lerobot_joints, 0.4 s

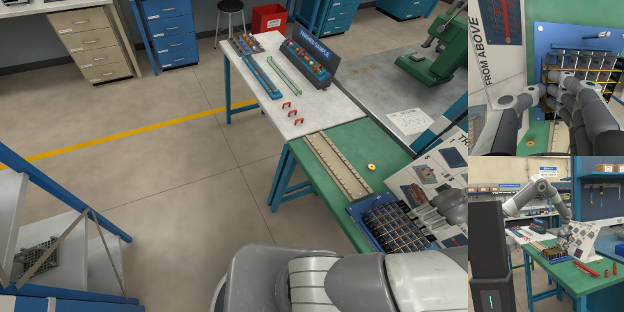R joints 88 47 37 98 -49 62 -170, 330 -471 68, -4 10 -99, -44 89 11, 0, tips 0 -12 175, 30 12 178, 0 12 178, -30 11 177. Torso joints 816. Base. Camera 13 162 816, 58 5 -81, 9 -100 0
{"j1.pos": 88.1, "j2.pos": 47.0, "j3.pos": 37.5, "j4.pos": 97.9, "j5.pos": -49.3, "j6.pos": 62.3, "j7.pos": -169.9, "grip.pos": 0, "thumb_x.pos": 0.0, "thumb_y.pos": -11.9, "thumb_z.pos": 174.8, "index_x.pos": 30.3, "index_y.pos": 11.8, "index_z.pos": 177.7, "middle_x.pos": 0.0, "middle_y.pos": 11.6, "middle_z.pos": 177.9, "ring_x.pos": -30.3, "ring_y.pos": 11.4, "ring_z.pos": 177.3, "t1.pos": 816.4, "forward.pos": 0.0, "left.pos": 0.0, "turn_left.pos": 0.0}

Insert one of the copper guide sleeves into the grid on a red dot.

{"j1.pos": 91.3, "j2.pos": 38.6, "j3.pos": 40.5, "j4.pos": 103.7, "j5.pos": -46.6, "j6.pos": 61.9, "j7.pos": -170.0, "grip.pos": 2, "thumb_x.pos": 0.0, "thumb_y.pos": -13.8, "thumb_z.pos": 174.8, "index_x.pos": 30.3, "index_y.pos": 12.3, "index_z.pos": 177.7, "middle_x.pos": 0.0, "middle_y.pos": 12.6, "middle_z.pos": 177.8, "ring_x.pos": -30.3, "ring_y.pos": 12.5, "ring_z.pos": 177.3, "t1.pos": 816.4, "forward.pos": -0.1, "left.pos": 0.0, "turn_left.pos": 0.0}
